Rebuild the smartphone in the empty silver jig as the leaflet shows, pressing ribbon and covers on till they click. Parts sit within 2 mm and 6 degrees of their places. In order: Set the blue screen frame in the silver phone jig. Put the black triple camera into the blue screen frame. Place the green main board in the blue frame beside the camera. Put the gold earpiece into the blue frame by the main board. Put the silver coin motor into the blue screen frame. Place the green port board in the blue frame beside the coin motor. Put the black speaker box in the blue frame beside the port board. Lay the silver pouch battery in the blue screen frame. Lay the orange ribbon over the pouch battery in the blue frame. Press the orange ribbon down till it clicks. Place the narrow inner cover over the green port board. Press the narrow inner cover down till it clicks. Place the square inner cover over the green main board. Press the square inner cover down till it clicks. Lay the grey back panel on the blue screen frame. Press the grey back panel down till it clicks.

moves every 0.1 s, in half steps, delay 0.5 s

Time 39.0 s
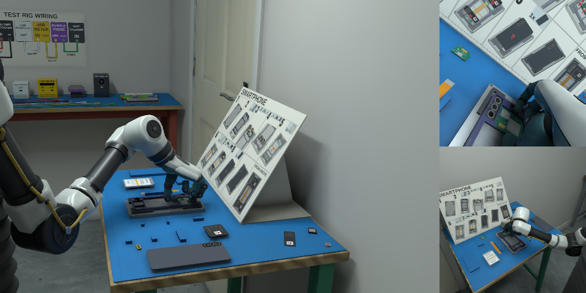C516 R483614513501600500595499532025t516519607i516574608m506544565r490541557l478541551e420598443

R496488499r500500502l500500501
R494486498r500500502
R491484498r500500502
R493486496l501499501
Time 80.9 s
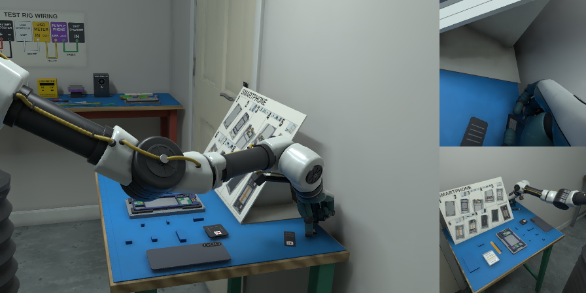C516 R560618486519598493533500595012t517528607i518565608m506543574r490540566l478539560e472562432

Rt500506497i501494496m500500497r500500497
Rm500500497r500500497l501500497
Rt500505497m500500497r500500497
Rm500500497r500500497l500500498
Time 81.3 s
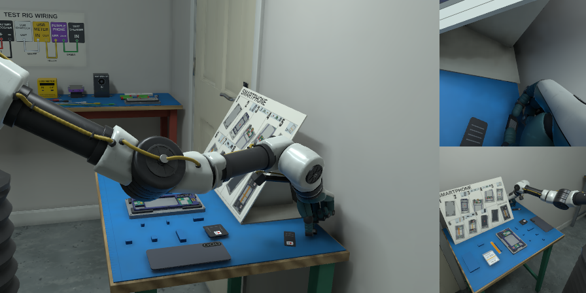C516 R560618486520598493533500595009t517528607i518562609m506543574r490540566l478539560e472562432

Rm500500497r500500497l500500498
hold
Rm500500497r500500497l500501498
R496490499
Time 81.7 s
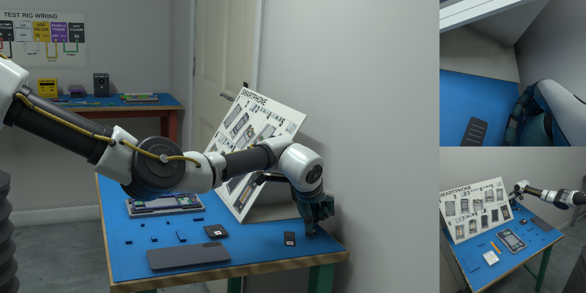C516 R560618486519598493533500595009t517529607i518563609m506543570r490540562l479540556e472562432

R494480498m500500497r500501498l500501498
R484462492500508500500
R469448488500516500500
R453452482502522501500t500504498m500501499r499501499l500501499
R437468479503530503500
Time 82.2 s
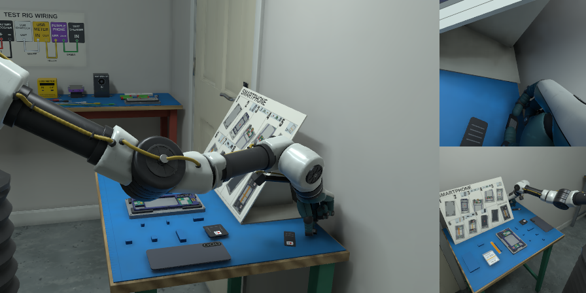C516 R560617486519598493533500595009t518529607i518563609m506544566r490540558l479540553e472562431

R427482479502536504500
R420488478503540505500m500501499r500501499l500500499
R412492478505542507500
R403496483505542507500
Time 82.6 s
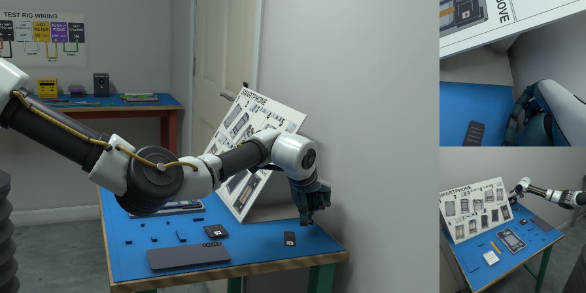C516 R554609484519598492542500591009t518529607i518563609m506544564r490541557l478541552e472565417

R393496495508540506500
R389494513508536506500
R391492532506526508500
R397492547505518507500
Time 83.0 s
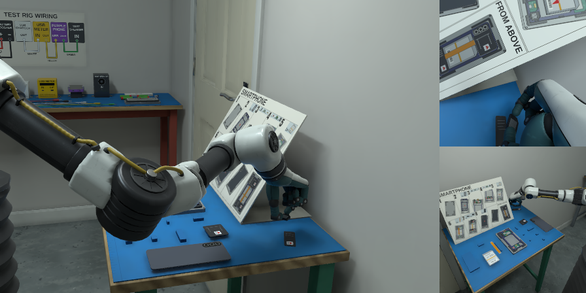C516 R537607479513599489566499575010t518529607i518563609m506545563r490542556l478542551e471561397

R413492556503510505500
R434492552502504504500
R454494540500500503500
R471496526
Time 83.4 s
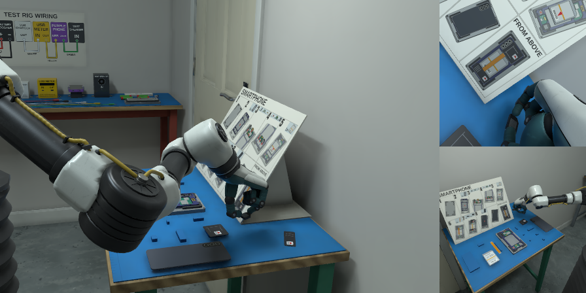C516 R514606481507600493583498556010t518529607i518563608m506545562r490543556l478542551e465568394

R486496511500498500500
hold
hold
hold
